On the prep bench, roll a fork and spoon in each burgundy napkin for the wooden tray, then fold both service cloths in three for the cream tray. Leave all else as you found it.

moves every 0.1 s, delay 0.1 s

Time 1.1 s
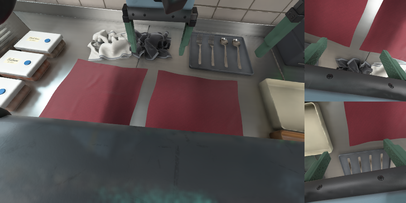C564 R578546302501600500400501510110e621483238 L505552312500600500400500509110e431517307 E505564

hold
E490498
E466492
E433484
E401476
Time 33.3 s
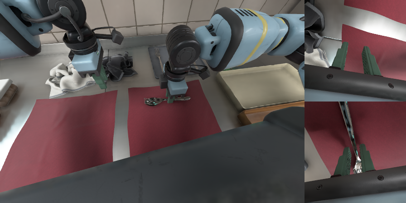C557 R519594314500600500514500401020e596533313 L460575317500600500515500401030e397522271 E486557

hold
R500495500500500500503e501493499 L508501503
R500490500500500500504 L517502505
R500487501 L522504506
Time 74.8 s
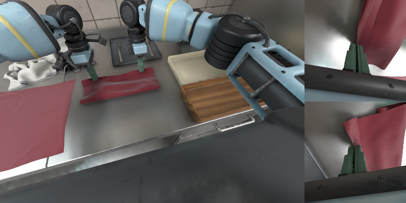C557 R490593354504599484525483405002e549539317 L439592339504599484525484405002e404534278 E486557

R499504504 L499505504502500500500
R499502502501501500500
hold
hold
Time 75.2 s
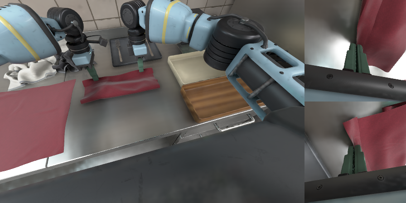C557 R490595356504599486525486404002e549539317 L438594340504599486525486404002e404534278 E486557

hold
R500501502501500501500 L499501501501500501500
R499502504502500501500 L499502502502500501500
R499502505502500500500 L499503502502500500500
R498503506502500500500 L499503502502500500500
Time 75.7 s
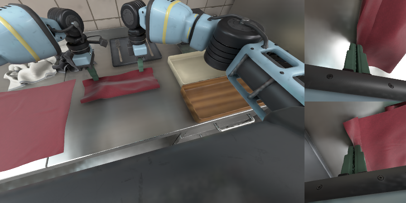C557 R490595356503599488525487404002e550540317 L438594341503599488525488404002e404534278 E486557

R498503507503500501500 L499503502503500501500
R498503506503500501500 L500503503503500501500
R499502505502500501500 L500503503
R498502504502500501516 L500503502502500500516
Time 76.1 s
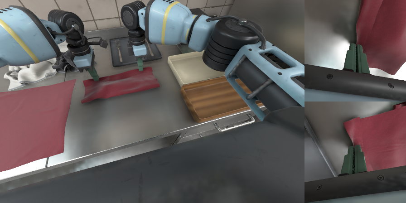C557 R489596359502600492525492404002e549540317 L438596342502600492525492404002e403535277 E486557

R499501503
hold
hold
R500500500
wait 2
R499496501501500500503 L499496501501500501503
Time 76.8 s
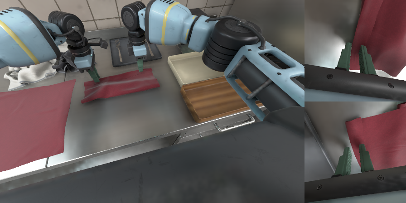C557 R489597360502600493525493403018e549540317 L438596342502600494525493403018e403535277 E486557

R499492502502500500505 L499492502502500501505
R499489502502500500500 L499490502502500501500
R500489502503500501504e504490501 L499489502503499501504
R500488502504500501500 L500488502503499501500
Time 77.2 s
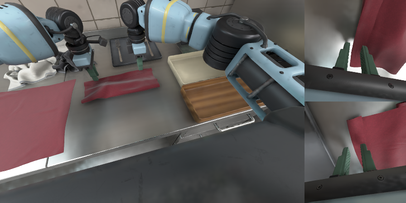C557 R488594361502600495525495403023e549539317 L437593343501600496525496403023e402533276 E486557

R500488500503500501515 L500488500503500500515
R502490495 L500490496
R505490490501500500515 L499490492501500500515
R509490483 L500491486
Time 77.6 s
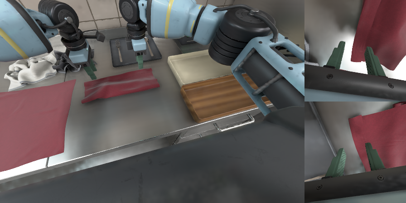C557 R488589361500600500525500403042e552535317 L437589343500600500525500403042e400531275 E486557

R512491477500500500512 L500491480500500500512
R514493474 L500492477
R514494472499500500508e525495501 L500494476500500500508
R513495474e522495500 L500496477
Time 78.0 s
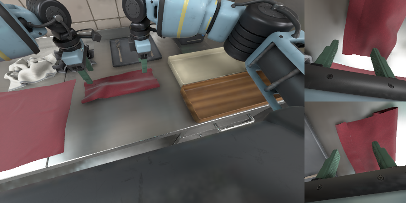C557 R493585352500600501525501403067e563533319 L437585335500600501526500403067e394528270 E486557

R511497477e519496499 L500497480
R506498487 L500498489
R502500496 L500500497
L500501500
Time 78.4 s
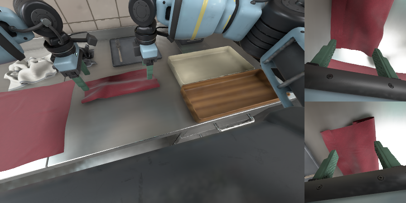C557 R497583342500600501525501403076e571531318 L437583327500600501526501403076e389527266 E486557

hold
R500500500500500500494 L500500499500500500495
R500502498 L500502498499500500500
R501505496499500500492 L499505497499500500493
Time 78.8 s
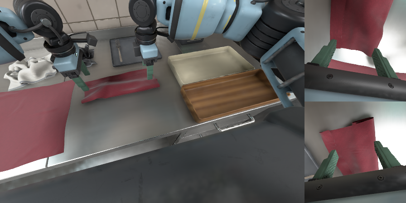C557 R498583342500600500525500403070e571531318 L437583326500600500526500403070e389527266 E486557

R501507495 L498507496499500500500
R501508495498500499491 L497508495499500500492
R501509495 L497509495498500500500
R500509494498500500491 L498509495498500499492
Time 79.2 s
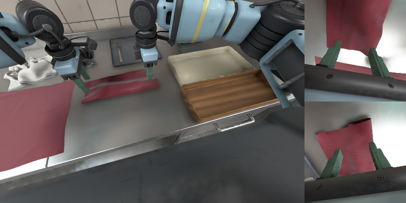C557 R498586340501600498525498403053e571533318 L436586325500600499526499403055e388528265 E486557

R500509495498500500500 L498509496498500499500
R500510497498500499497 L499510496498500500497
R500511498 L500511498499500500500
R500511499 L500511500
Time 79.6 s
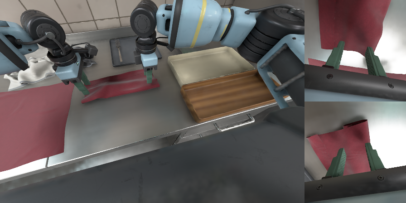C557 R498590338501600495525495403041e571536319 L436591323501600495526495403044e387530265 E486557

R500510500 L499510500e499501499
R500510500 L500509500
R500509500 L500508500
R500508500 L500509500
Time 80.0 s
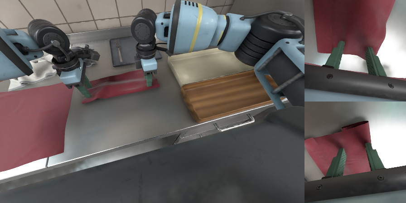C557 R498595338502600495525495403041e571538319 L436595323501600495526495403044e387532265 E486557

R500507500 L500507500
R500506500 L500505500
R500504500 L500503500
hold
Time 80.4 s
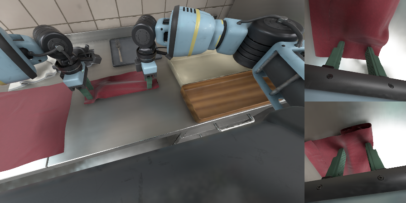C557 R498598338502600495525495403041e571540319 L436598323501600495526495403044e387533265 E486557

hold
R500502500499500500494 L500502500499500500493
hold
R501502499500500500490 L500503499499500499490
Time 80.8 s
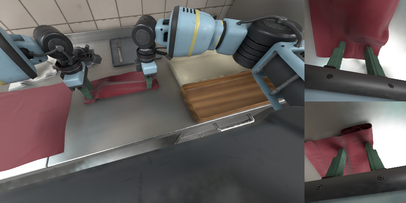C557 R498598338502600495525495403041e571540319 L436598323501600495526495403037e387533265 E486557

R501502499500500500490
R500502499499500500490 L500502498500500500494
R500502499
R501502499500500500490 L500502498500500500493
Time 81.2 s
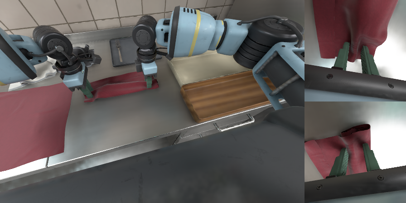C557 R498598338501600495525495403032e571540319 L436598322501600496526495403025e387533265 E486557

R501502499500500500490
R500502499500500500490 L500502499499500500494
R500502499 L500502499
R501502499500500500491 L500503499500500500495
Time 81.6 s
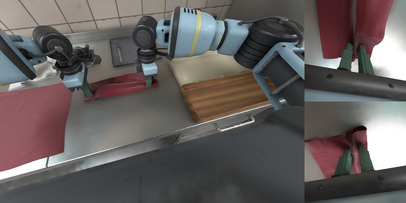C557 R498598337501600495525495403013e571540319 L436598322501600495526495403013e386533265 E486557

R501502499499500499495 L500503498
R501502499499500499495 L500503498500500500495
L500503499499500500495
R501502499
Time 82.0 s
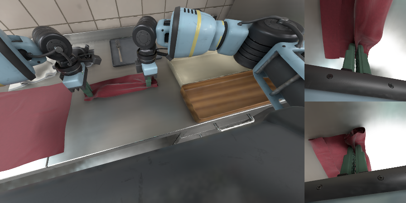C557 R498598337501600495525494403004e571540319 L436598321502600495525495403005e386533265 E486557

hold
hold
R500502500500500500490 L499503499
hold
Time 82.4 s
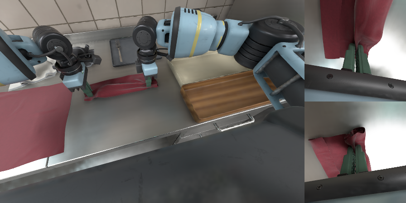C557 R498598336501600495525495403004e572540319 L436598321502600495525495403005e386533265 E486557

hold
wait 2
R501500500501500500500 L499502499501500501500
R501498500502500500500 L499499499502500501500
R501495500502500500500 L499497499502500501500
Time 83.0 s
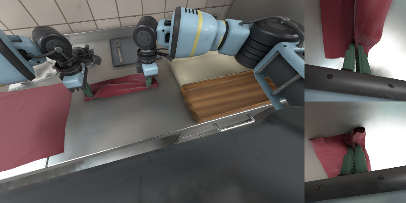C557 R499598336501600496525496403004e572540319 L436598321501600496525496403005e386533264 E486557

R501493500503500500500e502493500 L499494499503500501500
R501491499503500501500e503491500 L500492498503500501500
R501490498503500501500 L500491498503500501500
R501489498504500501500 L500489498503500501500
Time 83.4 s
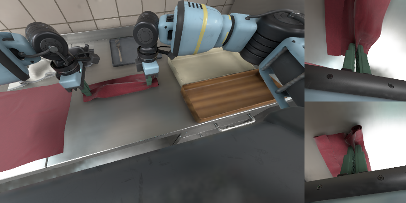C557 R499594336500600500525500403004e573537318 L436594320500600500525500403005e385531263 E486557

R501488498504500501500 L500488498504500501500
R501486497503500501500 L500487497504500501500
R502485497504500501500 L500485497504500501500e496490494
R502485496504500501500 L501484496504500501500e497489493
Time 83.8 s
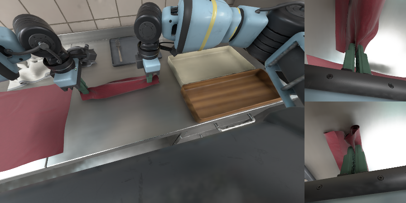C557 R499588334498600506525506403004e576534318 L436589319498600506525506403005e383529261 E486557

R502484496504500501500 L501484495504499501500e497490494
R502484495504500501500 L501484495504499501500e497491494
R501482495504500501500 L501482495504500501500
R501483495504500501500 L501482495503500501500
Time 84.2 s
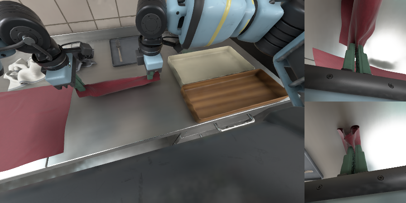C557 R500583333497599512525512404004e578530317 L436583317497599512526512404005e382525258 E486557

R502483495504500501500 L501483495503500501500
R502484494503500500500 L502484494503500501500
R502485495502500500500 L502485495503500501500
R501487495502500501500 L501486495503500501500
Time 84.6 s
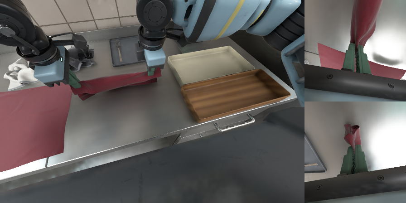C557 R500575331496598517525518405004e579526316 L437575315496598517525517405005e381521255 E486557

R501489496502500501500 L500488496
R501493498502500500500 L501494498501500500500
L500498500
hold
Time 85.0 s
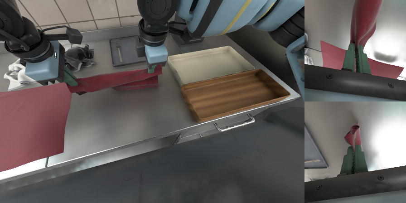C557 R501570329495598520525521405004e580523316 L438570313495598520525521405005e380519254 E486557

L500500500
hold
hold
hold
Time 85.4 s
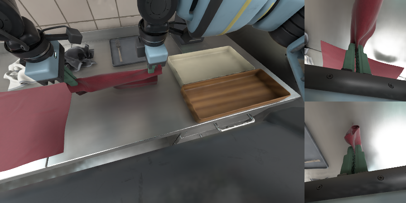C557 R501570329495598520525521405004e580523316 L438570313495598520525521405005e380519254 E486557

hold
hold
hold
hold
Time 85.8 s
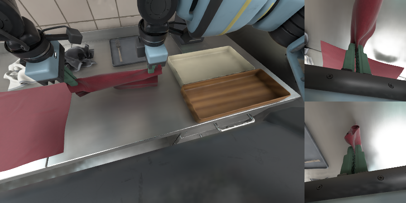C557 R501570329495598520525521405004e580523316 L438570313495598520525521405005e380519254 E486557

hold
hold
hold
hold
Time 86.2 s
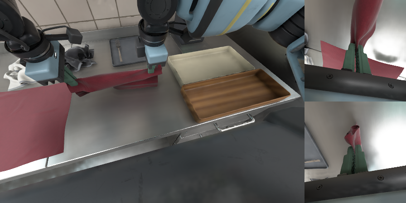C557 R501570329495598520525521405004e580523316 L438570313495598520525521405005e380519254 E486557

hold
hold
hold
hold
hold
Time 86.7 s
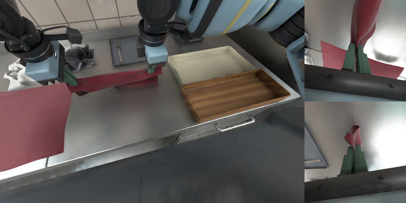C557 R501570329495598520525521405004e580523316 L438570313495598520525521405005e380519254 E486557

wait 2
R499501502 L499501502
R499503504501500500500 L498503504501500501500
R498504505 L498504506
R498505506501500500500 L499505506501500500500
R498506507501500501500 L498505507502500500500
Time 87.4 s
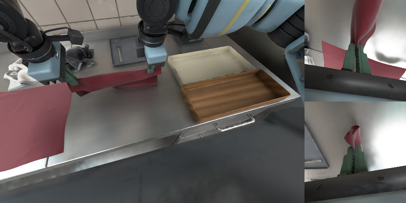C557 R500571330495598521525522406004e580524316 L437571315494598521525522406005e380520254 E486557

R498506508502500501500e500500500 L498506508
R498507509 L498507509502500501500
R498507510502500500500 L497508510502500501500
R498509511503500501500 L497509510503500501500
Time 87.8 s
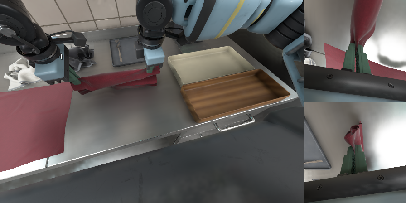C557 R499574334494597523525524406004e579525316 L436574319494597523525524406005e381521256 E486557

R497510511504500501500 L497510511504500501500
R497511512504500501500 L497511512504500501500
R496510512504500501500 L496511512504500501500
R497510512504500502500 L497510512504500501500e501502502
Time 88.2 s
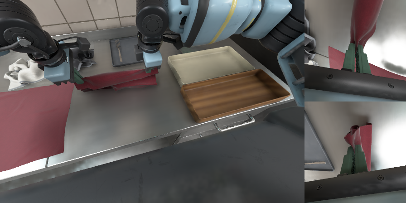C557 R498579339493596528525529407004e578528317 L435579324492596528524529407005e381524257 E486557

R497511511504500501500 L497510511504500501500
R497510510504500501500 L498509510504500501500
R497509509504500501500 L497510509504500501500
R498508508504500502500 L497509508504500501500
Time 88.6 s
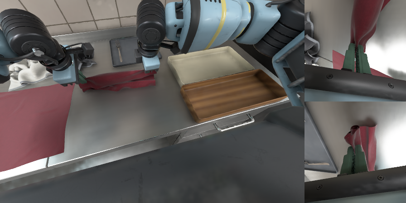C557 R497584344492594533524534409004e578531317 L434584329491594533524534409005e382526258 E486557

R498508507504500502500 L498508508504500501500
R498507507504500501500 L498506507504500501500
R498506506504500501500 L498505506504500501500
R499505505503500501500 L498505505504499501500
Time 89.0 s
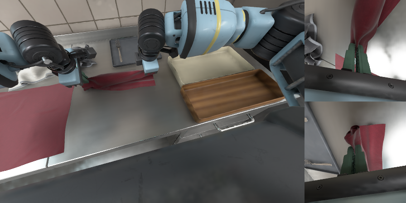C557 R496587347490592538524539411004e578533318 L433587332490592538523539411005e382528259 E486557

R499504504503500501500 L499505504
L500503502501500500500
hold
hold
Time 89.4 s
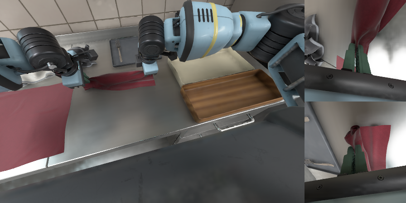C557 R495589349489590542523544413004e578534318 L432589334489590542523544413005e382529259 E486557

hold
R501501500501500500500 L501499498501500500500
R501501500502500500500 L501498497503500501500
R500501499503500501500 L501498496503500501500
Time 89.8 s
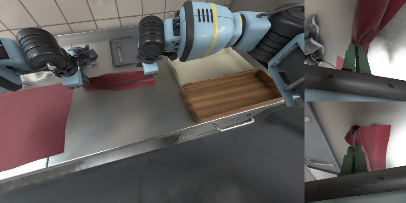C557 R495589349489590543523544413004e578534318 L432589334489590543523544413005e381529259 E486557

R500501498504500501500 L501498495503500501500
R501502497504500501500 L502498494504500501500
R501502497504500501500 L501499493504500501500
R501502497504500501500 L501499492505500501500
